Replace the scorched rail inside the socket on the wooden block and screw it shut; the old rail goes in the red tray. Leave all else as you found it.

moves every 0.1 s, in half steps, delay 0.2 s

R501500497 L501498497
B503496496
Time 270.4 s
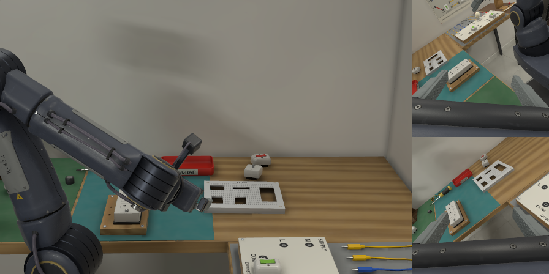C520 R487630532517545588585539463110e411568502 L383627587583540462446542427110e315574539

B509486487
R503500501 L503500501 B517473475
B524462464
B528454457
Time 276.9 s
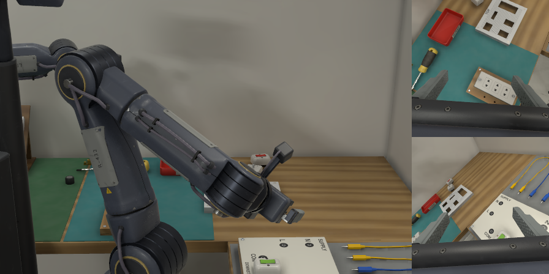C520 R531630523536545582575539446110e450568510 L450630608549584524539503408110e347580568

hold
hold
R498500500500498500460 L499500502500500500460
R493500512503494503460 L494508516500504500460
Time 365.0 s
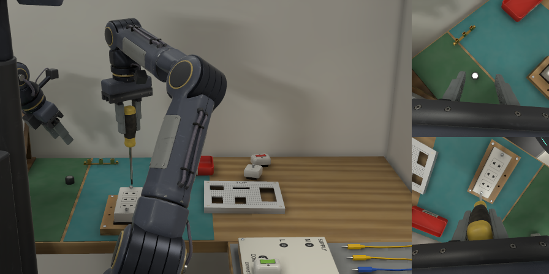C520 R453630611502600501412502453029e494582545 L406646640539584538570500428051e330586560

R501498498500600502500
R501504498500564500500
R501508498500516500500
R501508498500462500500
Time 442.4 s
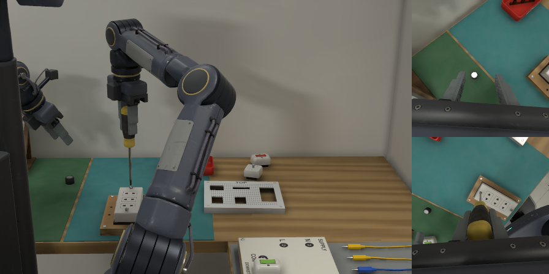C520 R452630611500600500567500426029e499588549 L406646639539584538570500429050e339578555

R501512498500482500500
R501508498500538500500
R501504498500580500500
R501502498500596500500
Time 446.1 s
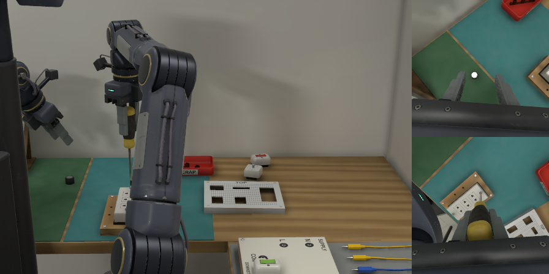C520 R452630611500600499550501587029e480575537 L406646639539584538570500429050e339578555

R501498498500382500500
R501498498500384500500
R501498498500382500500
R501498498500384500500
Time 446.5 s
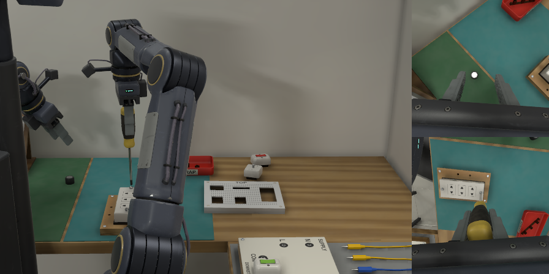C520 R452630610500600499468501595029e485576539 L406646639539584538570500429050e339578555

R501498498500384500500
R501500498500384500500e520514516
R501500498500384500500
R501498498500382500500
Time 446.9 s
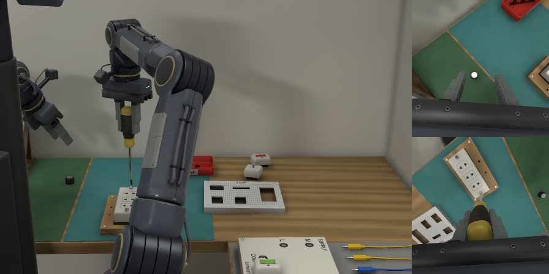C520 R452630611501600500407501536029e488578541 L406646639539584538570500429050e339578555

R500498498500382500500
R500498498500380500500
R501498498500384498500
R501498496500384498500e518518516
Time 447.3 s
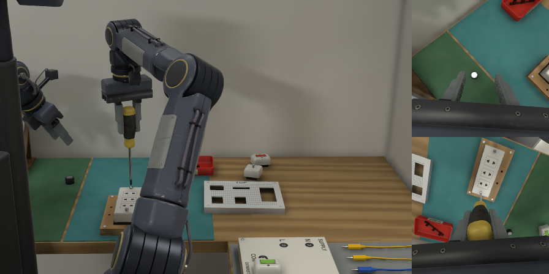C520 R452630611500600500414501449029e492581544 L406646639539584538570500429050e339578555

R501498498500386500500
R501500498500384500500
R500500498500382500500
R500498498500382500500
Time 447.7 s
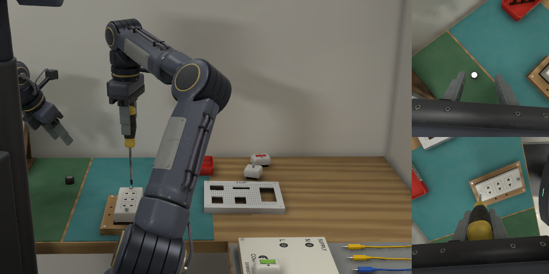C520 R453630611500600501484501401029e496584546 L406646639539584538570500429050e339578555

R501498498500382500500
R501498498500382500500e515522519
R500500498500390500500
R501508498500434500500
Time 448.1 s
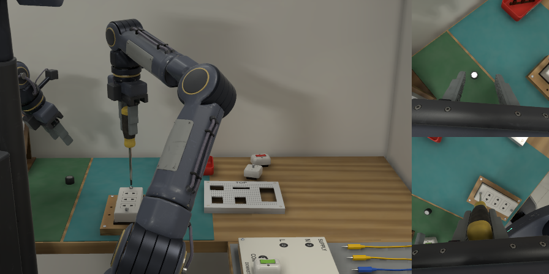C520 R452630611500600501567500426029e499587549 L406646639539584538570500429050e339578555

R501512496500484500500
R501508496500538500500
R501504498500580500500
R501502498500596500500
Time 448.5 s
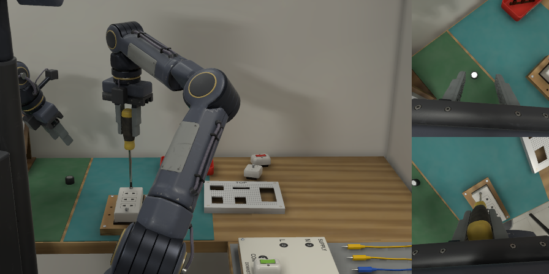C520 R452632610500600500589501454029e501590551 L406646639539584538570500429050e339578555

R500502498500598500500
R500502498500598500500e490490492
R501502498500602500500
R501502498500598500500
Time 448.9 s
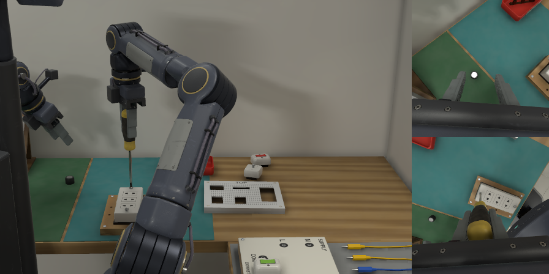C520 R452632610500600501537501407029e499587548 L406646639539584538570500429050e339578555

R500502498500600500500
R500502498500600500500
R501502498500598500500
R501502498500600500500e488492495
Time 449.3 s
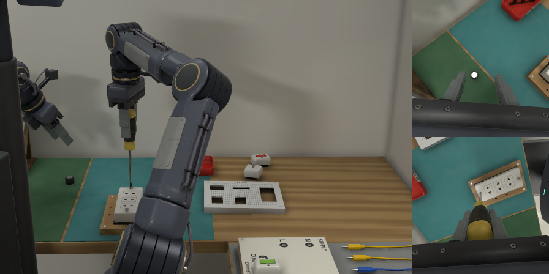C520 R452632610500600500463500407029e496584546 L406646639539584538570500429050e339578555

R501502498500602500500
R501502498500600500500
R501502498500602500500
R500502498500602500500
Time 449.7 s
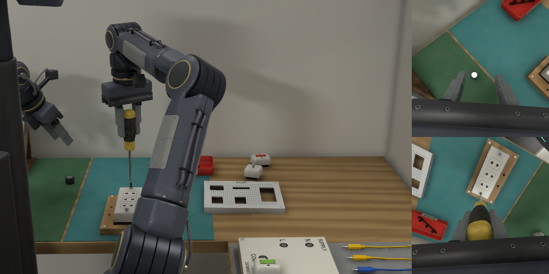C520 R452632610500600500410500456029e493581544 L406646639539584538570500429050e339578555

R501502498500598500500
R501502498500600500500
R501502498500600500500e489496497
R500502498500600498500
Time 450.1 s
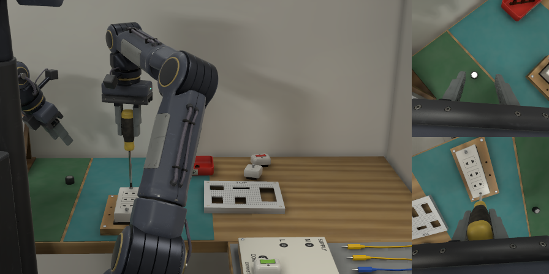C520 R452632610500600500405500530029e490579542 L406646639539584538570500429050e339578555

R500502498500600498500
R501502498500600500500
R501502498502600500500
R501502498502600500500
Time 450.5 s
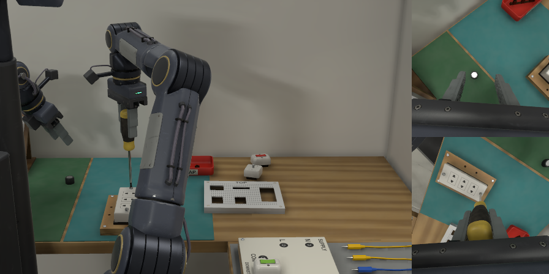C520 R452632611500600499451501587029e487578540 L406646639539584538570500429050e339578555

R501502498500600500500
R501502498500602500500
R501502498500596500500
R501502498500558500500
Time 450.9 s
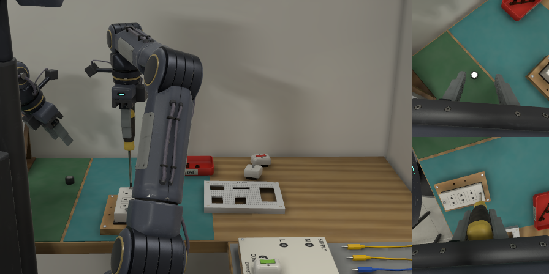C520 R452632611499600500524501597029e483576538 L406646639539584538570500429050e339578555

R501502498500520498500
hold
R501502498
R501502498500500500500
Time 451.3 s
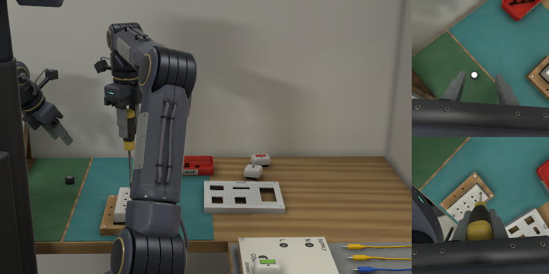C520 R452632611500600500556500583029e480575537 L406646639539584538570500429050e339578555

R501494498
R501486498500492500500
R501486498500450500500e514504507
R501494498500406500500
R501498498500388500500
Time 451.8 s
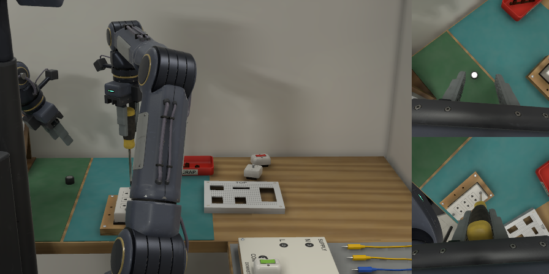C520 R452631611500600499550501587029e480575537 L406646639539584538570500429050e339578555

R501498496500382500500
R501498498500384500500
R501498498500384500500
R501498498500384500500
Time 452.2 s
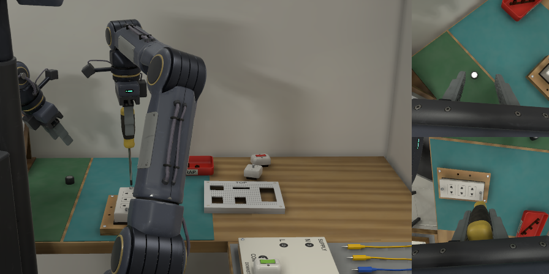C520 R452630610500600499468501595029e484576539 L406646639539584538570500429050e339578555

R501498498500384500500
R501500498500384500500e520514516
R501500498500384500500
R501498498500382500500
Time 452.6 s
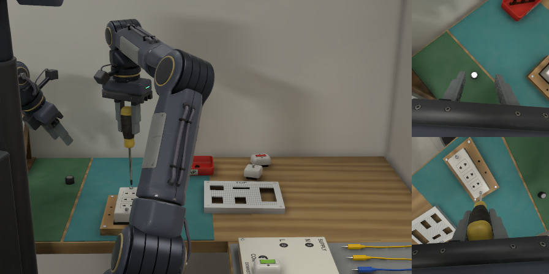C520 R452630611501600500407501536029e488578541 L406646639539584538570500429050e339578555

R499498496500384500500
R500498498500384498500
R501498498500380498500
R501498498500382500500e520518516
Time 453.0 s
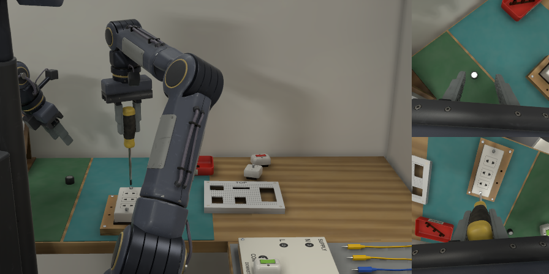C520 R452630610500600500414501450029e492581543 L406646639539584538570500429050e339578555

R501500498500380500500
R501500498500382500500
R500498498500384500500
R501498498500384500500
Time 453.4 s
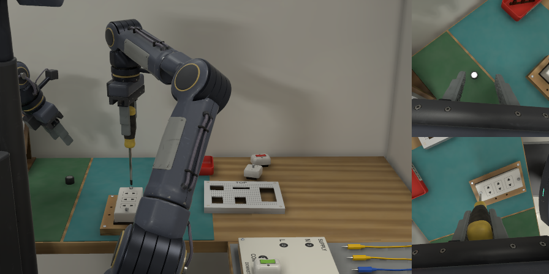C520 R452631611501600501486501401029e496584546 L406646639539584538570500429050e339578555

R501498498500382500500e515522519
R501498498500384500500
R501500498500392500500
R499508496500432500500
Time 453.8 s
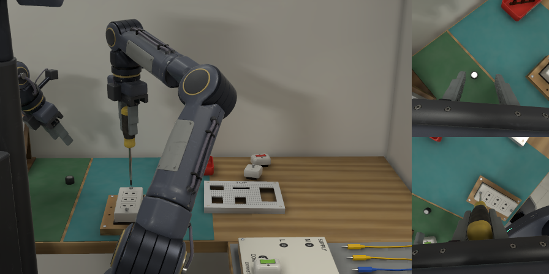C520 R452630611500600500567501426029e499588549 L406646639539584538570500429050e339578555

R499514496500484500500
R501510498500536500500
R501504498500574500500
R501502498500590500500
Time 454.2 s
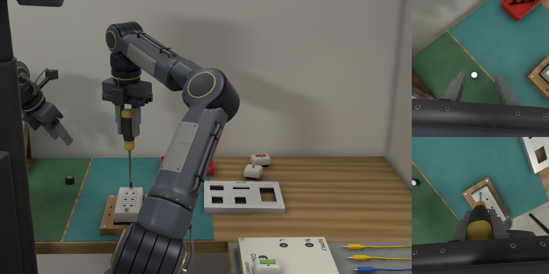C520 R452632610500600500589500455029e501590551 L406646639539584538570500429050e339578555

R501502498500594500500e492490494
R501502498500594500500
R501504498500594500500
R500504498500592500500
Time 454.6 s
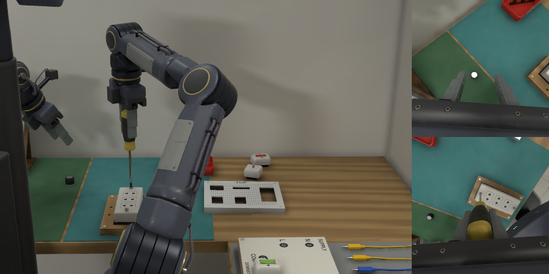C520 R452632610500600500542501409029e499587549 L406646639539584538570500429050e339578555

R500504498500592500500
R501504498500592500500
R501504498500594500500
R502504500500594500500e488494495
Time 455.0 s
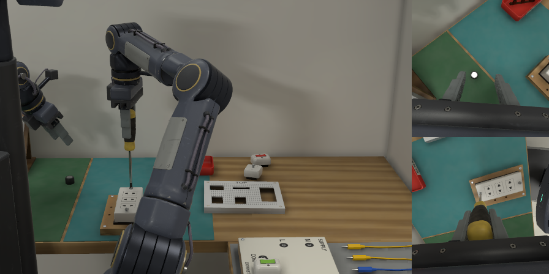C520 R452632610500600500474500403029e497584546 L406646639539584538570500429050e339578555

R500504498500594500500
R501504498500594500500
R501504498500594500500
R501504498500594500500
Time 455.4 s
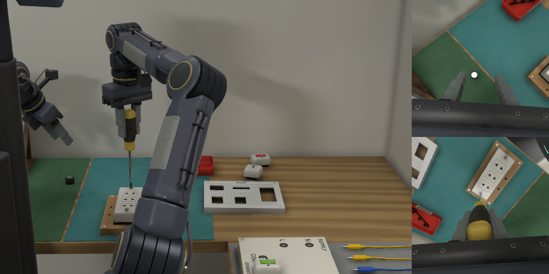C520 R452632610500600500418500442029e494582544 L406646639539584538570500429050e339578555

R500504498500594498500
R501504498500592500500
R501504498500594500500e493494496
R501504498500594500500
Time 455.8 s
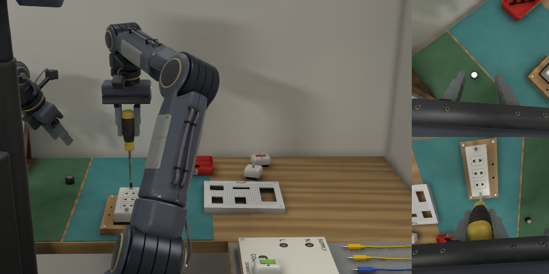C520 R452632610501600500400501509029e490580542 L406646639539584538570500429050e339578555

R501504498500588500500
R501504498500556500500
R501504498500522500500
hold
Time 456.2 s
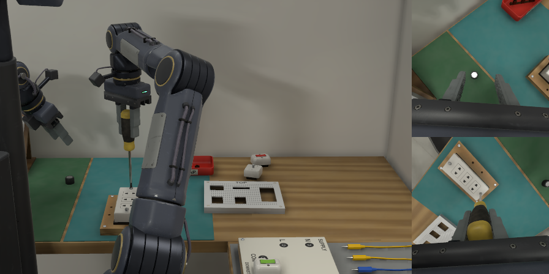C520 R452632610500600500424500565029e488578541 L406646639539584538570500429050e339578555

hold
R501504498500526500500
R501504498500546500500
R501504498500534500500
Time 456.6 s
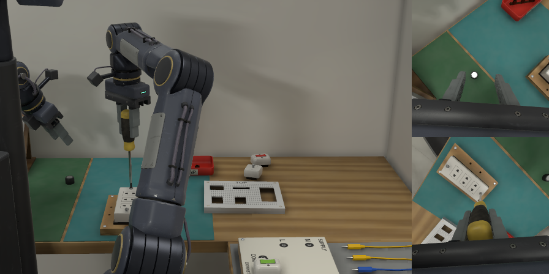C520 R452632610500600500429500570029e488578541 L406646639539584538570500429050e339578555

R500504498500516500500
hold
hold
R502504500500496500500
